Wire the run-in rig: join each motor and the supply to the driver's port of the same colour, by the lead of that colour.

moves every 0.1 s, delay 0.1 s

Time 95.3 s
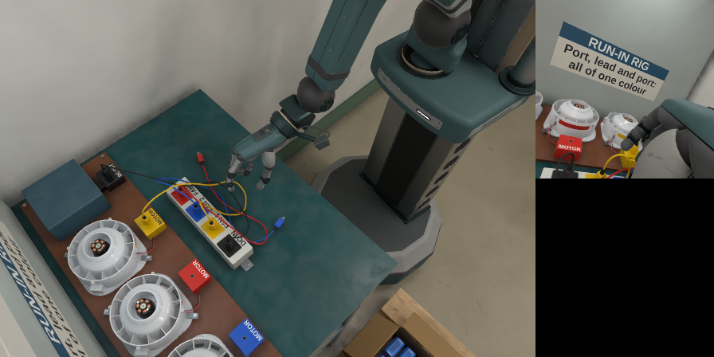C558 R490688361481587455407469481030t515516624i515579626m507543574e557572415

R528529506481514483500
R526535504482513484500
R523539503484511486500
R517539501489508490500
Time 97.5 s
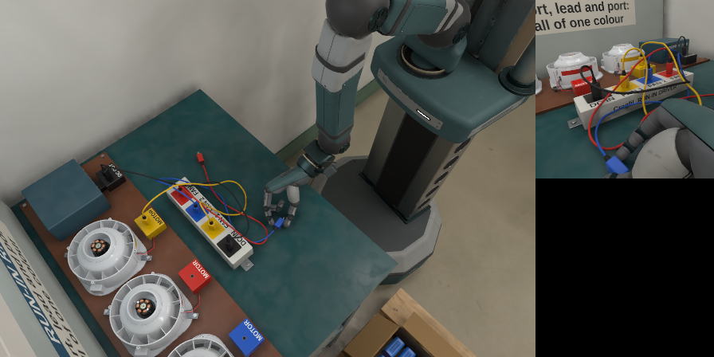C558 R507725359493569428400500510010t515529625i515564626m507543574e536603393

Rt499504499i500496499
Rm500500498
hold
Rm500500497
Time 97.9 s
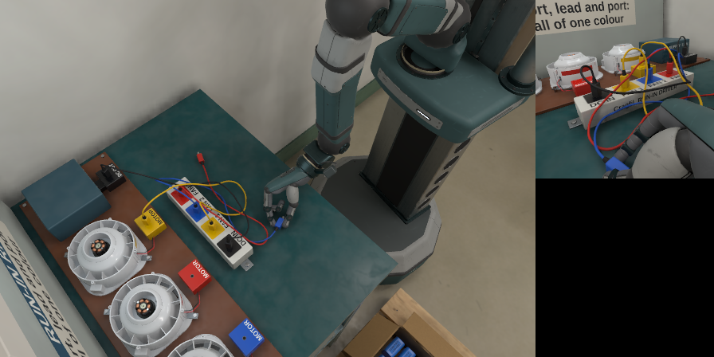C558 R506725359493569428400500510005t516531625i515560626m507543574e536603393

hold
R500501500502499500500
R499500499509495499500
R498499498516491499500
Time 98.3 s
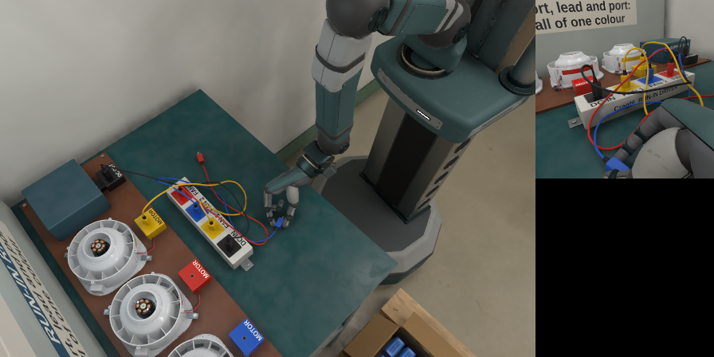C558 R506725358493570429400500509005t516531625i516560626m507544571e536603393

R497498497520487500500
R497498496522484501500
R497499496521482502500
R498499496520481503500
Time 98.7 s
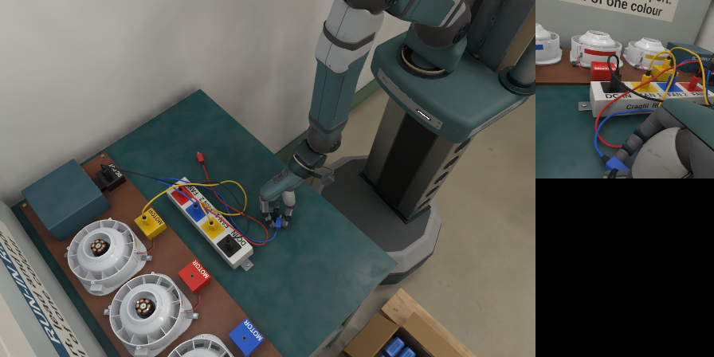C558 R506725358504587451400500491005t517532625i516559626m507543571e541594397

R498499496519479505500
R498500496517478506500
R499500496516478507500
R500500496514478508500
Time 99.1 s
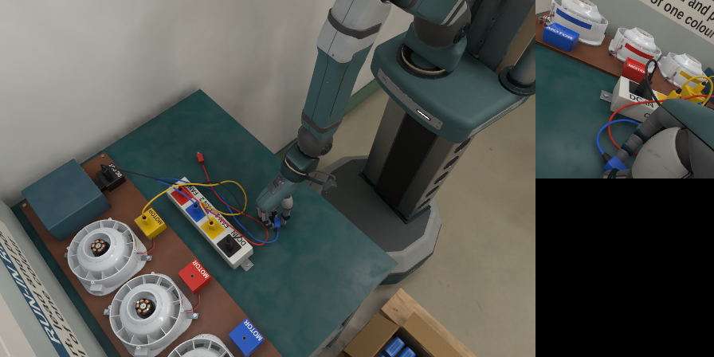C558 R505725357508598483410500457004t517532625i516559626m507543571e544590398

R500500496513478509500
R500500497512477510500
R501500497512477511500
R502501497511477512500
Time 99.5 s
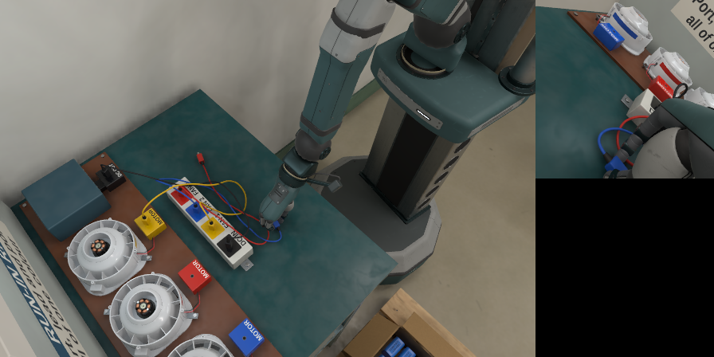C558 R504725357496600504430500429004t516532625i516559626m507543571e546589397

R502501498510478513500
R503502499509478514500
R503502499508479516500
R503502499507479517500
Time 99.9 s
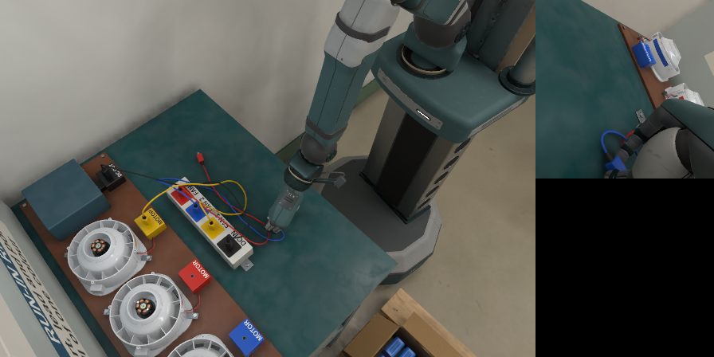C558 R504725357472595513457500410004t516532625i516559626m507543571e547589396

R502503500506480519500
R502503500505482520500
R503503501504483521500
R502504500503485522500
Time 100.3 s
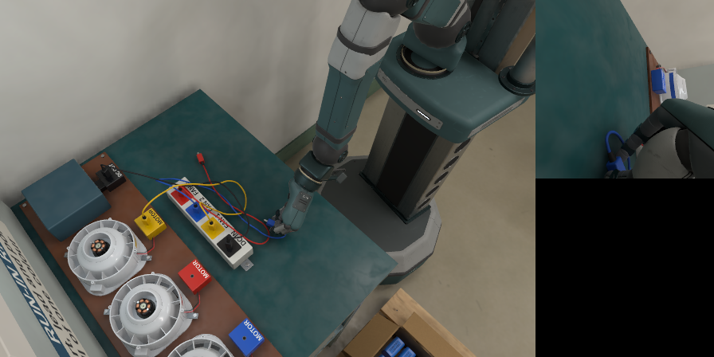C558 R504725356443582508485500401004t515532625i516559626m507543571e546592393

R502504501501487522500
R501503501500490520500
R501502501500494512500
hold
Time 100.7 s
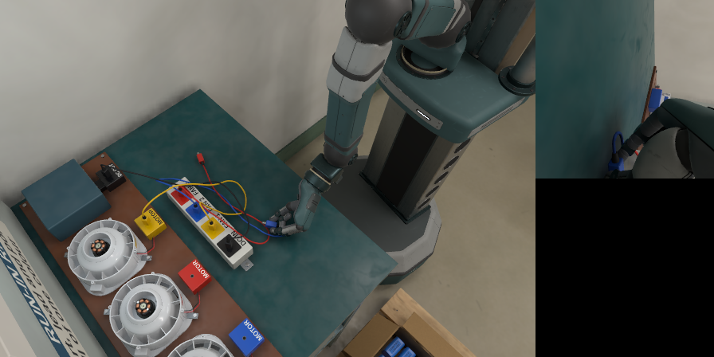C558 R504726356421561497503500400004t515532625i516559626m507543571e543601387

hold
hold
Rt501506498i501495498
Rt502512496i502489496m500500498
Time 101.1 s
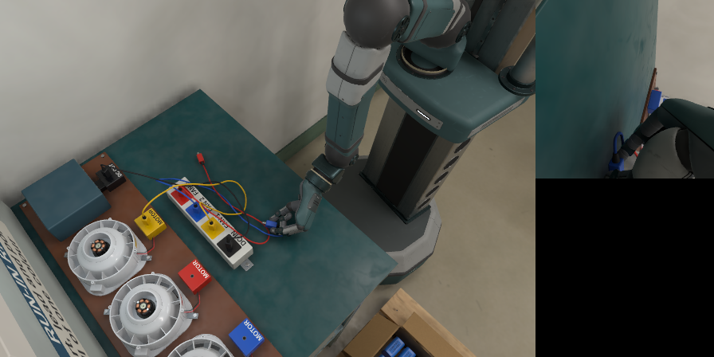C558 R504726356420560497504500400004t515532625i516559626m507543571e542602387

Rt502515495i502486495m500500497
R500498500i502486495m500500497
R500491499t502515495m500500497
R499481498m500500497
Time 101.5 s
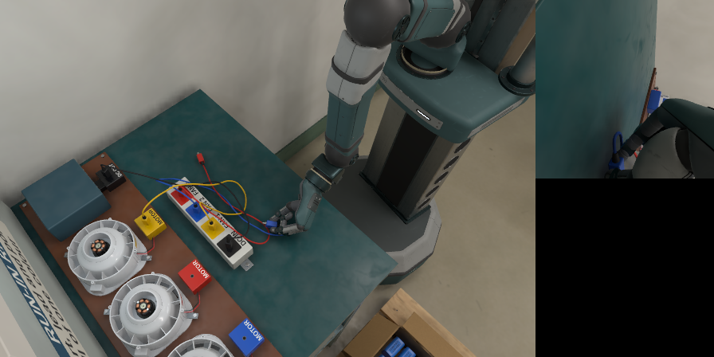C558 R504725356420560497504500400002t515534624i516558625m507544568e543602387

R498468496499500499500m500500497
R498459492498501498500
R496457486494505492500m500501498
R494461481489509486500
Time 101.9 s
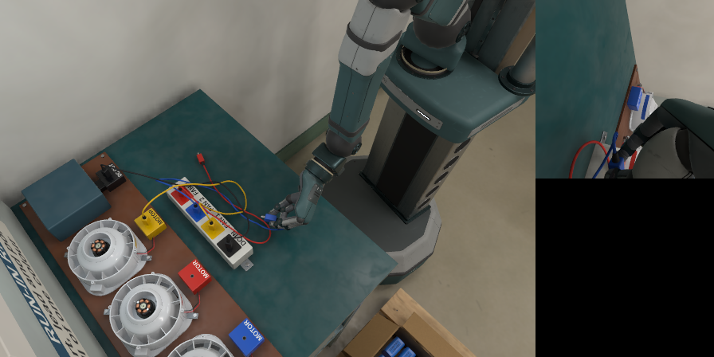C558 R504713354421561496503498400002t516534624i516558625m507544565e549590393

R492468478486512482500
R491475476484514480500
R491481476484515479500
R492486477484516479500t503516494i503484494m500500499
